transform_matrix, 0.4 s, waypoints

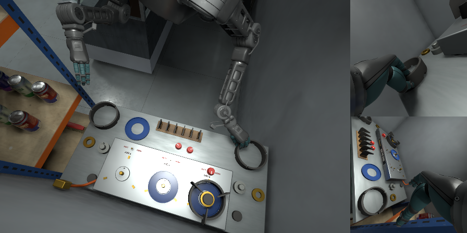R 432 -49 294, 41 2 -91, 30 94 15, 96, tips 15 -12 123, 21 106 124, 4 106 125, -13 107 122. L 68 646 34, 0 43 -90, 1 -90 -43, 3, tips 16 -35 124, 21 -54 126, 4 -53 124, -12 -57 121. Base. Camera 500 552 917, -31 -27 -91, -72 70 4
right matrix: -0.864 0.298 0.405 0.432 0.334 0.943 0.017 -0.049 -0.377 0.150 -0.914 0.294; gripper: 0.096; thumb: 0.015 -0.012 0.123; index: 0.021 0.106 0.124; middle: 0.004 0.106 0.125; ring: -0.013 0.107 0.122
left matrix: 1.000 0.008 -0.002 0.068 0.008 -0.905 0.426 0.646 0.002 -0.426 -0.905 0.034; gripper: 0.003; thumb: 0.016 -0.035 0.124; index: 0.021 -0.054 0.126; middle: 0.004 -0.053 0.124; ring: -0.012 -0.057 0.121
base: 0.000 0.000 0.000

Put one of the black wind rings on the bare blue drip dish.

right matrix: -0.864 0.298 0.405 0.432 0.334 0.942 0.018 -0.048 -0.377 0.151 -0.914 0.294
left matrix: 1.000 0.006 -0.004 0.069 0.007 -0.897 0.442 0.648 0.000 -0.442 -0.897 0.073; gripper: 0.000; thumb: 0.022 -0.079 0.098; index: 0.019 -0.025 0.110; middle: 0.005 -0.040 0.117; ring: -0.012 -0.050 0.118
